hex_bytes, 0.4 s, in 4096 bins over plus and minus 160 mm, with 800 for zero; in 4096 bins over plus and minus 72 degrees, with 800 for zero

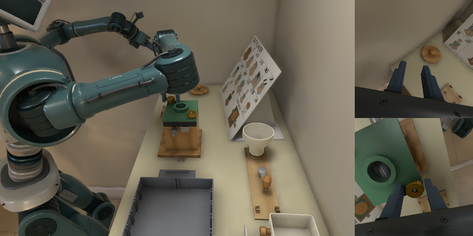R -58 453 877, -2 100 1, -97 -2 25, 39. L -136 382 1241, 60 70 40, 55 0 -83, 29. Base. Camera 618, -4 52 85, 100 8 0

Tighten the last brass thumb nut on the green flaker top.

7EC8067FF800800800FBA800800800800800800BCD800800800
